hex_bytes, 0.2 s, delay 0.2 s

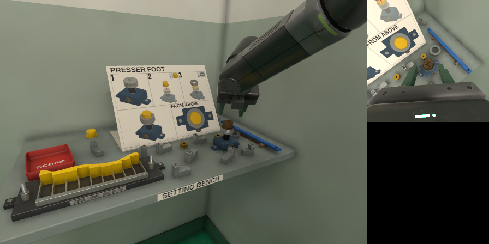R 162 188 625, 5 77 63, 100 0 -8, 54. Camera 331, 1 34 94, 100 -3 0

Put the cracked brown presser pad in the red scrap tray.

7E28018937FB81681D824
